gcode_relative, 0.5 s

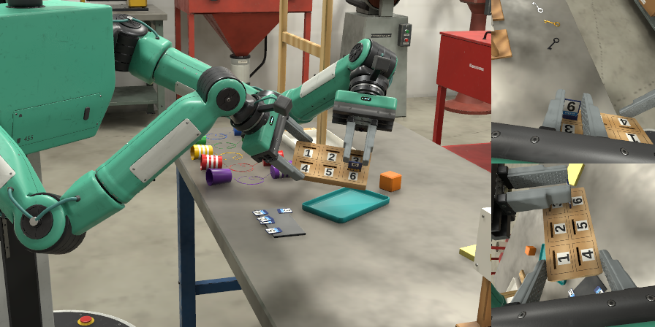R 678 127 208, 36 67 -65, 28 -74 -62, 70. L 779 151 224, 25 -67 -69, -90 -43 9, 23. Camera 1308 -873 581, -57 76 -31, 79 61 1

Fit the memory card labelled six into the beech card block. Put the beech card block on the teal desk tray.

T1 G91 G1 X0.0 Y0.0 Z0.0 A0.0 B0.0 C0.0 S60.2
T2 G91 G1 X-2.9 Y4.1 Z-5.0 A0.0 B0.0 C0.0 S0.4
